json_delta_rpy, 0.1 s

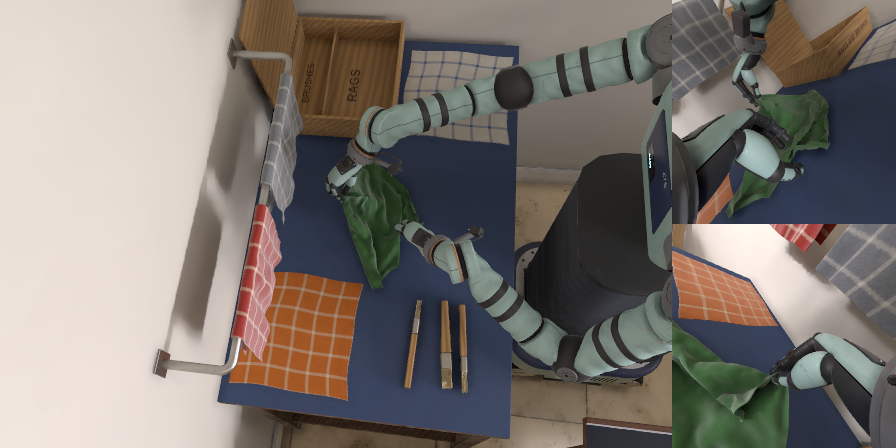R 695 -22 85, 5 18 -98, 86 50 14, 0, tips 13 36 105, 20 43 106, 3 39 106. L 526 44 48, 11 -29 -95, -87 44 -23, 32, tips 13 -17 105, 18 -62 105, 3 -62 105. Base. Camera 519 560 1364, 13 -37 -92, -99 -12 -9

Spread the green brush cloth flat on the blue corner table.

{"right": {"grip": 0.01}, "left": {"position": {"x": 1.0, "y": -6.7, "z": 0.9}, "rotation": {"roll": 0.9, "pitch": 1.1, "yaw": 2.6}, "grip": 0.42}}
